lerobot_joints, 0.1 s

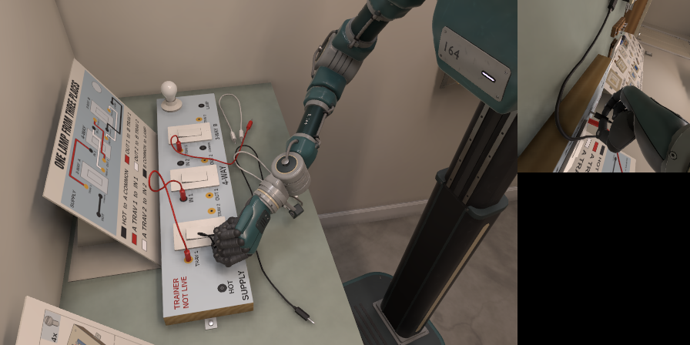R joints 2 32 -47 98 -51 -23 5, 504 -80 65, 88 -28 -39, 30 95 -2, 0, tips 17 35 106, 19 55 108, 7 44 63, -10 43 57, -22 42 51. Torso joints 899. Base. Camera 609 394 787, -28 -63 -72, -92 39 1
{"j1.pos": 2.4, "j2.pos": 32.4, "j3.pos": -47.1, "j4.pos": 97.7, "j5.pos": -50.9, "j6.pos": -22.7, "j7.pos": 5.2, "grip.pos": 0, "thumb_x.pos": 17.4, "thumb_y.pos": 35.1, "thumb_z.pos": 106.5, "index_x.pos": 18.6, "index_y.pos": 55.2, "index_z.pos": 108.5, "middle_x.pos": 6.6, "middle_y.pos": 44.5, "middle_z.pos": 63.4, "ring_x.pos": -9.7, "ring_y.pos": 42.6, "ring_z.pos": 56.6, "little_x.pos": -22.2, "little_y.pos": 41.6, "little_z.pos": 51.4, "t1.pos": 898.6, "forward.pos": 0.0, "left.pos": 0.0, "turn_left.pos": 0.0}

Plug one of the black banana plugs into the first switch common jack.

{"j1.pos": 1.7, "j2.pos": 31.7, "j3.pos": -46.4, "j4.pos": 96.7, "j5.pos": -52.4, "j6.pos": -21.8, "j7.pos": 6.0, "grip.pos": 0, "thumb_x.pos": 21.2, "thumb_y.pos": 56.3, "thumb_z.pos": 93.1, "index_x.pos": 23.5, "index_y.pos": 35.5, "index_z.pos": 93.6, "middle_x.pos": 6.6, "middle_y.pos": 44.6, "middle_z.pos": 62.3, "ring_x.pos": -10.8, "ring_y.pos": 42.6, "ring_z.pos": 56.0, "little_x.pos": -21.9, "little_y.pos": 41.6, "little_z.pos": 51.5, "t1.pos": 898.4, "forward.pos": 0.0, "left.pos": 0.0, "turn_left.pos": 0.0}
